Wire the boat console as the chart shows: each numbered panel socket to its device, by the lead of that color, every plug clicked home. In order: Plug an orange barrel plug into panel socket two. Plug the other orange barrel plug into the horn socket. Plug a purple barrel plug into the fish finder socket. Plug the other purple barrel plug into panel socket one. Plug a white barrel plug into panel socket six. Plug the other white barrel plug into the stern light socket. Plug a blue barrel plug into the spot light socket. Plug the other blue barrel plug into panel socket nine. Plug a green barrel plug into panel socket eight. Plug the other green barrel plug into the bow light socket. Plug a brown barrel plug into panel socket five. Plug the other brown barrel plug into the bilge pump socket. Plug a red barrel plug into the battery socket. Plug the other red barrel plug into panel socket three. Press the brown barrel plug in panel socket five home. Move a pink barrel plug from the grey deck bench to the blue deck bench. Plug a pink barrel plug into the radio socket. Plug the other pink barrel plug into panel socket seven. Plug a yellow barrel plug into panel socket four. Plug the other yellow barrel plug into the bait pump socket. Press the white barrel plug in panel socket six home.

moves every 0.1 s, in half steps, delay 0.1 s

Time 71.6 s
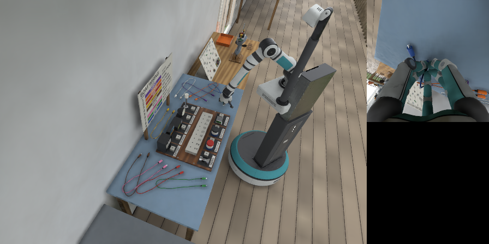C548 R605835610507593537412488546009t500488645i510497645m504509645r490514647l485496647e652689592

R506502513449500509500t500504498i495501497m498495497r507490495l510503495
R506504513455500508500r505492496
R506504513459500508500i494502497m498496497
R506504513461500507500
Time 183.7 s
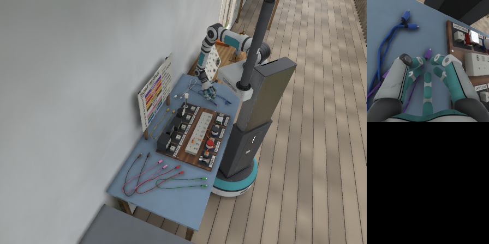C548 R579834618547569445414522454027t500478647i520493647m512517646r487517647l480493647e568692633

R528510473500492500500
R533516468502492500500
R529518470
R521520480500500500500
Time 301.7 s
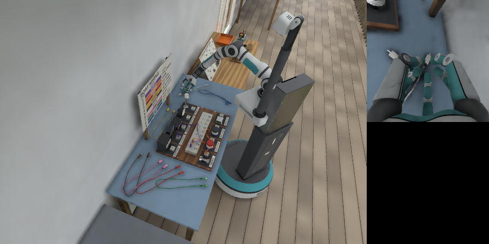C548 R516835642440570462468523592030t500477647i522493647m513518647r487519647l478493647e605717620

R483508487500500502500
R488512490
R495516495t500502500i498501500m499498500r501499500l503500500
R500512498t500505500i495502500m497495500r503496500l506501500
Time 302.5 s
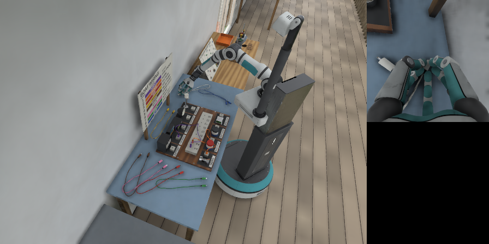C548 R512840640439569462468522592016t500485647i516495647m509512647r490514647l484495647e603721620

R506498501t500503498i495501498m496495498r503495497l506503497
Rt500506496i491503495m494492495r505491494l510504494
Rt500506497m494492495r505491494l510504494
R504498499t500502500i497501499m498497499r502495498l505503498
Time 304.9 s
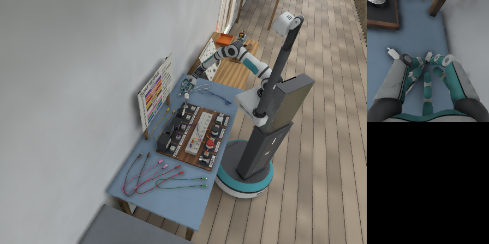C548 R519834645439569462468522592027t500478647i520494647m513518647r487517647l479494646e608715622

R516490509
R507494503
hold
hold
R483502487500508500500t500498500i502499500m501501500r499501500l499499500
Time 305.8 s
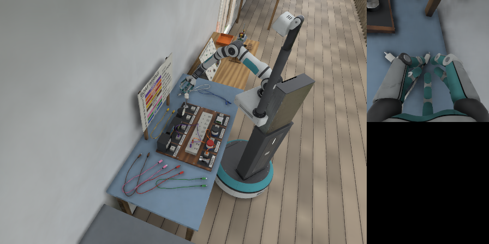C548 R515836642437570466473522594030t500477647i522493647m513519647r486519647l478493646e605716619

R483512485
R490514490
R495514495t500502500i498501500m499498500r501499500l501500500
R499510496t500506500i495502500m497496500r503496500l504501500
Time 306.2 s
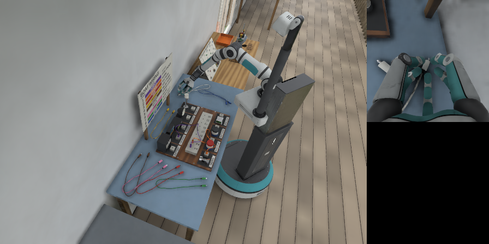C548 R511839639437570465473523594031t500477647i522493647m514519647r486519647l478493646e603718618

R502506498t500509500i492503500m495493500r505493500l508503500
R502506498t500506500i492502500m497496500r505492501l509504501
R502502500t500505500i494502500m496495500r502496501l504502501
R504500499t500502499i498501499m499498499r500499499l500501499
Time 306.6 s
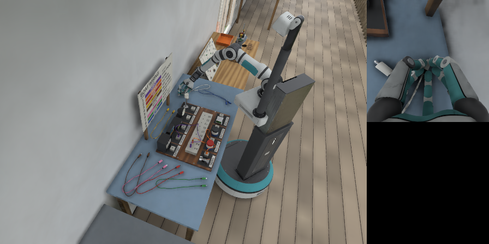C548 R511841639437570465473522594016t500484647i516495647m510514647r492514647l485494647e603720618

Rt500503498i495502497m496495497r501495497l504503497
R504498501t500505497i493502495m495494495r503493495l507504495
hold
R504496501t500501499i498501499m499498499r501496498l503503498
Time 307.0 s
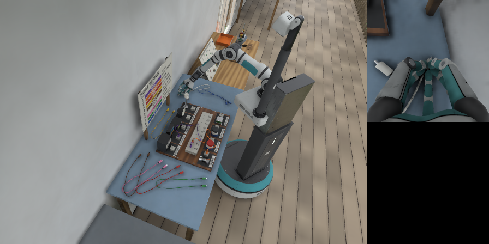C548 R511841639437570465473522594009t500488645i511496645m507510645r494512646l488494646e603720619

Rt500503499i495502498m497496498r502493497l506504497
hold
Ri496501498r502494497l505504497
Ri496501498r502493497l505504497
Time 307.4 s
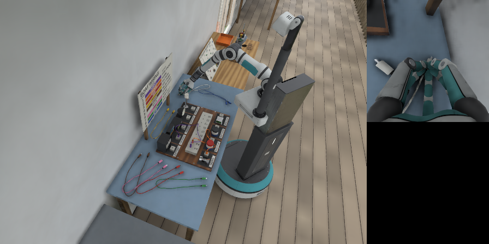C548 R512841640437570465473522594008t500489645i510497645m506509645r494512646l488494646e603720619

Rl506504497
Rt500503498
hold
Ri495502497r503493496
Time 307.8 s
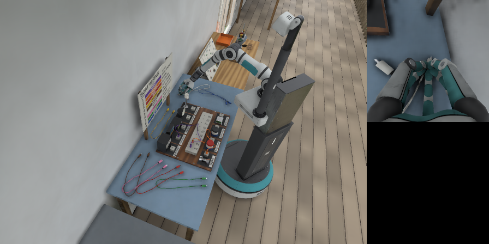C548 R512841640437570465473522594008t500489645i510497645m506509645r494512646l488494646e603720619

R504494499
R504492499
R502486500
R502482500504498499500
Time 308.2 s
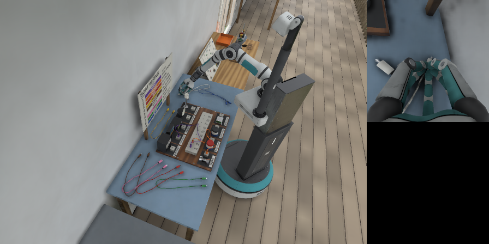C548 R512840640437570465473522594008t500489645i510497645m506509645r494512646l488494646e603719618

R501474504517484491500
R498470511529468480500
R497470515536462475500
R498476513540464474500
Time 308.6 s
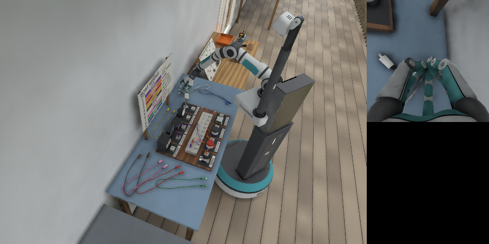C548 R511836641446578467463514592008t500489645i510497645m506509645r494512646l488494646e603716616

R500478510544466474500
R500480510546466473500
R501484506546468473500
R501486504548470473500
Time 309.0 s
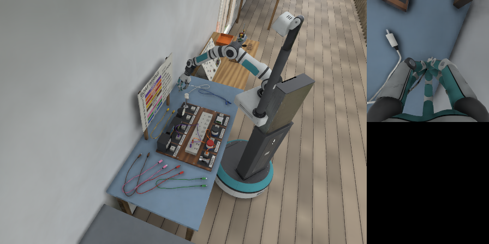C548 R512832644473595487438493578008t500489645i510497645m506509645r494512646l488494646e598712607

R502490502548470475500
R504494501549468477500
R506500499549468479500
R505502495547466479500
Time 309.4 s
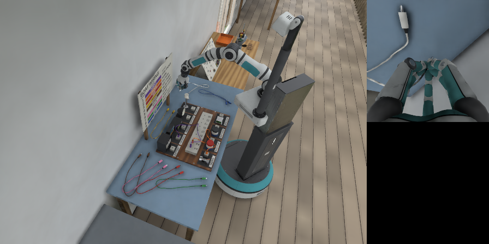C548 R512831646489598518419481556008t500489645i510497645m506509645r494512646l489494646e594710598

R505506495547464481500
R507510495547464481500
R509514492544462484500
R508514490540462487500
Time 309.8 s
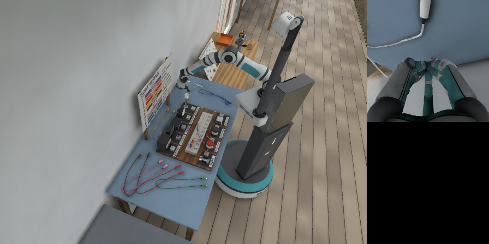C548 R513832646493587548405479525008t500489645i510497645m506509645r494512646l489494646e591711590

R507510493525476491500
hold
hold
hold
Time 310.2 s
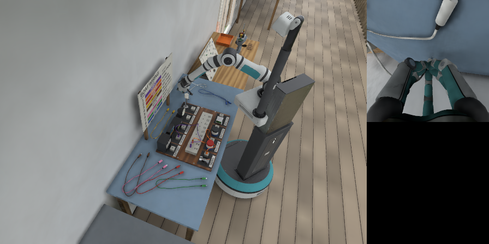C548 R513834646490580559402482508008t500489645i510497645m506509645r494512646l489494646e590711588

hold
hold
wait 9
R504506497
R503514495
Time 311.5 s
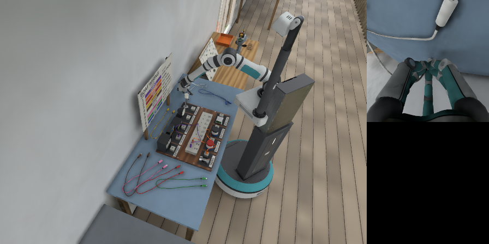C548 R514834646490580559402482508008t500489645i510497645m506509645r494512646l489494646e590712588

R502514489496498499500t500503499i496501498r502494497l505504497
R503510485487500498500
R507504482475500496500
R508502486464500494500m498497498l506503497
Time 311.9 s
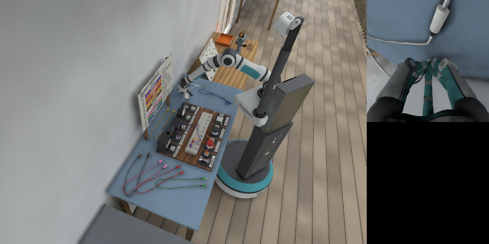C548 R514836643491585552402484509008t500489645i510497645m506509645r492513647l486495647e590712589

R505502495460500493500i497501498
R500500502458500491500
R501498508456500492500
R502498510456500494500
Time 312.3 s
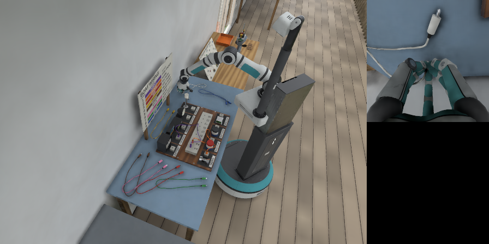C548 R514835642496597524401493513008t500489645i510497645m506509645r494513646l488493646e592713596

R502500510456500494500t500502499
R502500510456498494500
R502500510456498494500
R502502512460500493500
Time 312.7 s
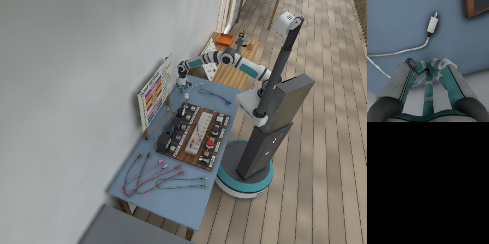C548 R513835644501600493401502513008t500489646i510497645m506509645r494513646l488493646e592724605

R502504512487500498500
R504506509513500504500
R505504503515500503500
hold
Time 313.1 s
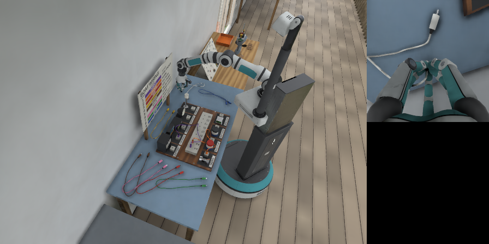C548 R513835646501600493401502513007t500489646i510497645m506509645r494512646l488494646e592726606

hold
hold
hold
R506500487521500502500
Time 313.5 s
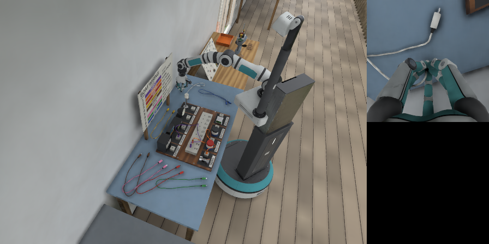C548 R513835646501600494401502514007t500489646i510497645m506509645r494512646l488494646e592726606

R508500478542500507500
R507500474548500507500
R505502481544500508500
R504502487536500508500t500499501i502500502m501502502r498500501l499501501
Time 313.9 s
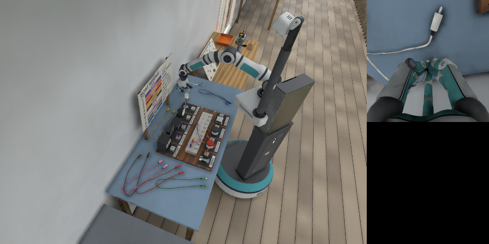C548 R514835643497598522401494513007t500489646i510497645m506509645r494511646l488494646e592715598

R504502491525500506500i501500501m501501501r499499500l500502500
R503500495514498501500t500503498i496501498m498497498r502494497l506504497
Rt500504498i494502497m497495497r503494497l507504496
Rt500504498r503494497
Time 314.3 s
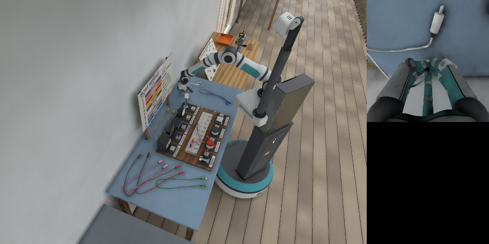C548 R514836643493593537401489511007t500489646i510497646m507509645r493511646l488495646e591711593

Rt500502499i497501498m498497498r502496498l505503497
R502500498m499498499l504503498
R503502495
R503504495498500500500
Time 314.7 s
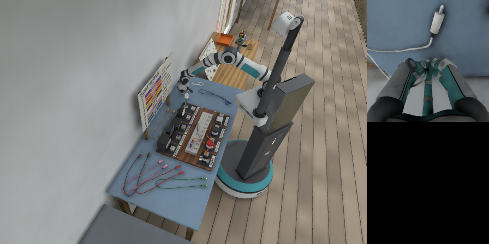C548 R514836642493593537401489511007t500489646i510497645m507509645r493511646l488495646e591711593

R504504497484502499500m498497498r502495498l505503497
R503500504469502496500t500503499i496501498
R504498509462500493500m497496498l505503497
R502498510462498493500r502495498
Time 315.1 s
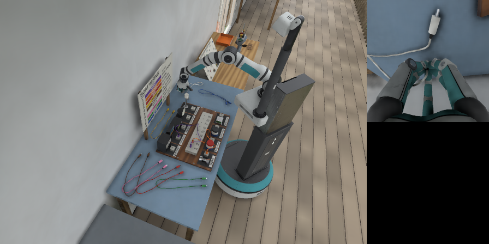C548 R514835642496597523401493513006t500489646i511497645m507509645r494510646l489495646e592712595

R501500508462498493500
R501500508460500493500l504503498
R502500510460500495500i496501498
R502502510465500496500
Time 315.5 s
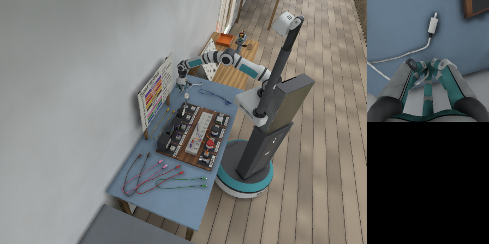C548 R513835644501600496401502514005t500490646i510497645m506508645r494510646l490495645e592721603

R502504510489500498500
R502504510513500502500t500503498
R503504504515500503500
hold
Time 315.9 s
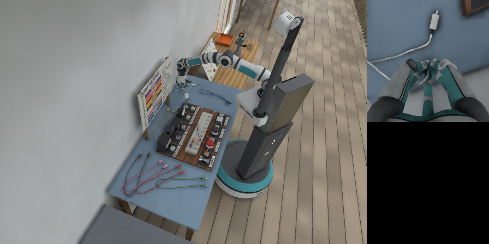C548 R513835646501600493401502514004t500490645i509497645m506508645r495509645l490496645e592726606

hold
hold
Rt500510494i487504492m492489491r508487491l514505491
Rt500513493i483505489m489485488r510484488l518507488
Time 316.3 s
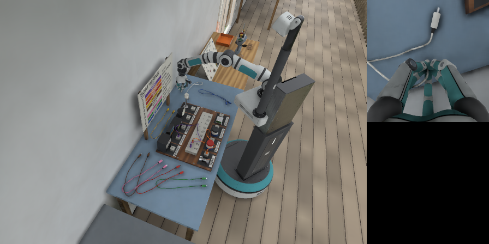C548 R513835646501600493401502514004t500490645i508497644m505508645r495509645l490496645e592726606

R506502497t500513492i483506488m489485487r510484487l519507487
R506500497t500513492i482506487m489484487r511483486l519507486
Rt500514491i481506486m488483486r512482485l521508485
R504498497t500515490i480506485m488482485r512481484l521508484
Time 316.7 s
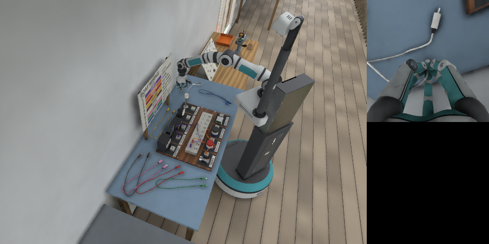C548 R513835646501600494401502514002t500492645i508498644m505507645r495508645l491496645e592726606

Ri479506484m487482484r513481483l522508483
R502498498t500516489i478507483m486481483r513480482l523509482
Ri477507482m486480482r514479481l524509481
Rt500517488i476507481m485479481r515478480l525509480
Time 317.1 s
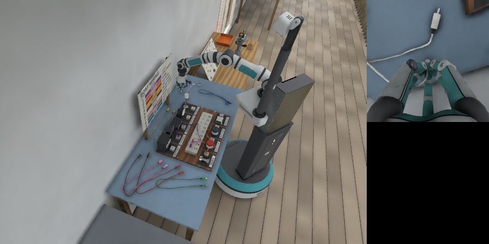C548 R513835646501600493401502514001t500492645i508498644m505507645r495508645l491496645e592726606

Rt500518487i475508480m485478479r515477479l526510479
Rt500519487i474508479m484478479r516477478l527510478
Rt500519486i473508478m484477478r516476477l528510477
R504496499t500520486i473508477m483476477r516475476l528510476
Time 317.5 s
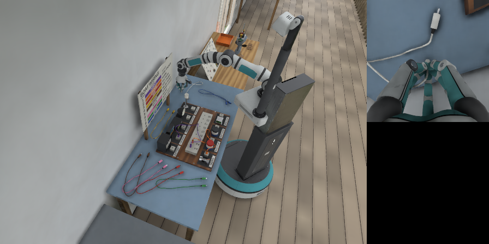C548 R513835646501600493401502514001t500492645i508498644m505507645r495508645l491496645e592726606

R504490499
R502482500
R502472498
R504474497
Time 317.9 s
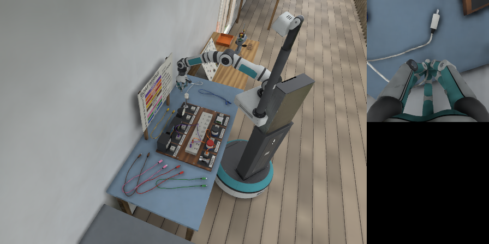C548 R513832646501600493401502514001t500492645i508498644m505507645r495508645l492496645e593725606

R504486499
hold
R502496500
hold
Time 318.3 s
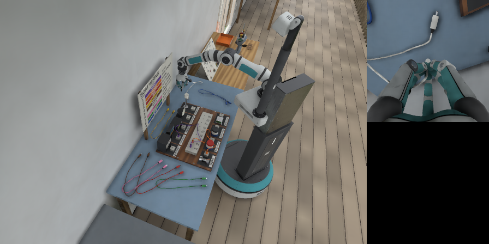C548 R513830646501600493401502514000t500493645i507498644m505506644r496508644l492496645e593723606

R504480497
R504450499
R512418500500502500500
R529400501497504496500
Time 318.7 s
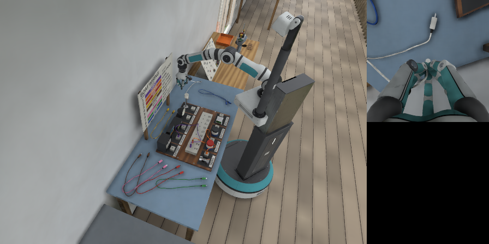C548 R513823646501600493401502514000t500493645i507498644m505506644r496508644l492496645e594719605

R549392503497506492500
R568392506496508491500t500523482i470510473m481474472r518473472l531512471
R583394507494510491500t500525479i467511468m479472467r520471467l534513466
R589398508494510491500t500528476i465511463m478469462r521468462l537514461
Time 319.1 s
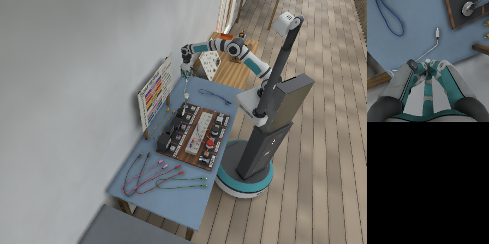C548 R525800647505599491402507519000t500493645i507498644m505506644r496508644l492496645e602702604

R591400508495510493500r521468463
R591400506495512493500t500527477i465511464m478470463
R591400506497512494500
R589400506499512496500
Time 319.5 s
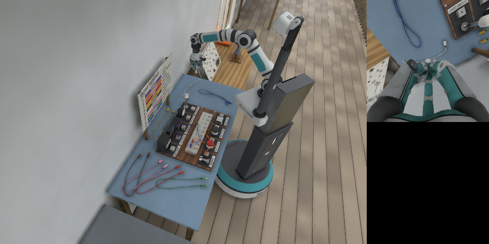C548 R544778648509599487404512527000t500493644i507498644m505506644r497508644l492497645e616684601

R587396507502514500500
R585394507505514505500
R578390504510512508500
R567384498512510512500
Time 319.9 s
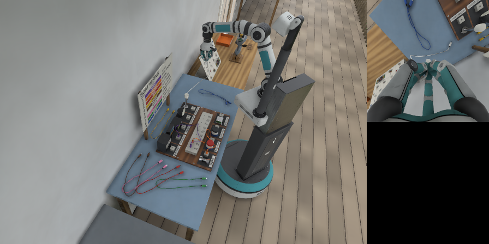C548 R564753650504599490408507538000t500493644i506498643m505506644r497508644l492497645e637667591

R543378490515506516500
R511376480517500517500
R477380474518494519500t500525479i467511467m479471466r519470467l535512465
R451390468516490519500t500520484i473509476m482477475r516475475l529511474
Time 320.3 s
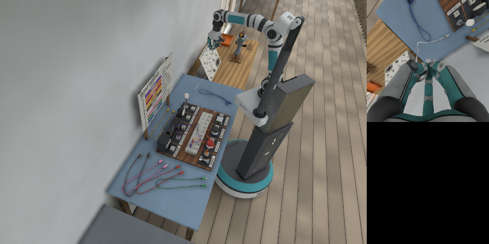C548 R568729647492600501408492539000t500493644i506498643m505506644r497508644l492497645e649661581

R443400466515488518500t500519486i474508478m483478477r514476477l527510476
R443412468513488518500t500521484i472509475m482476475r516474475l529511474
R450418473511490516500t500520485i473509477m483477476r515475476l529510475
R457424477509492515500t500519486i474508478m483477477r515476477l528510476
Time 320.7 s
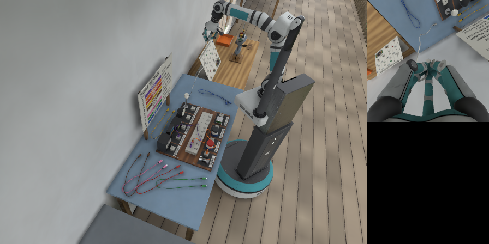C548 R554708641478597511408475529000t500493644i507498644m505506644r497508644l492496645e652659576

R466432482509494515500
R475438484509496515500
R483438487506498513500
R490436492506498513500
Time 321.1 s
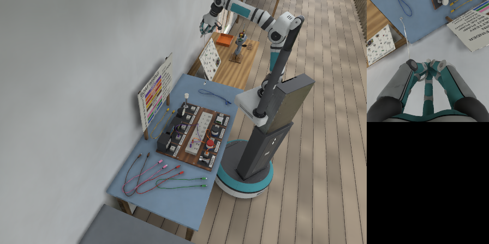C548 R547694637468593516410464524000t500493644i507498644m505506644r497508644l492496645e651659575

R502438498506500513500
R517442503506504511500
R534452510506508509500
R550462515503510508500
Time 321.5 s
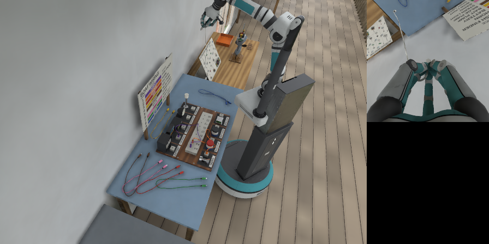C548 R547681637460589521413456523000t500492644i507498644m505506644r497508644l492496645e653659574

R558474516503512506500
R560482519500512502500
R560488519500512500500
R563492521500514500500
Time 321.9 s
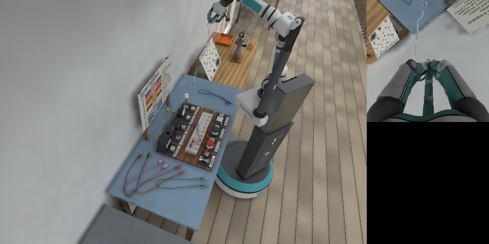C548 R559676641459588525417453530000t500493644i507498644m505506644r497508644l492496645e661658570

R550494515500512500500
R525496506
hold
hold
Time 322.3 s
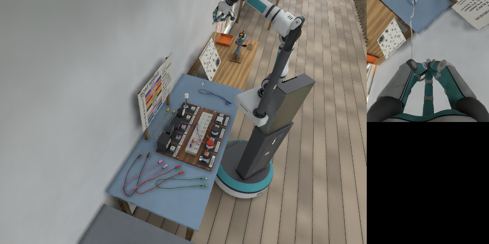C548 R567675644461588528419453535000t500492644i507498644m505506644r497508644l492496645e665657567

hold
hold
Rt500520486
R504498501
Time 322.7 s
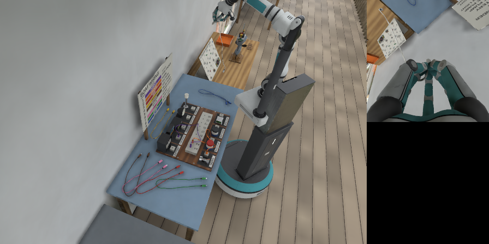C548 R567675644461588528419453535000t500492644i507498644m505506644r497508644l492496645e665657567

hold
hold
hold
Ri473509477
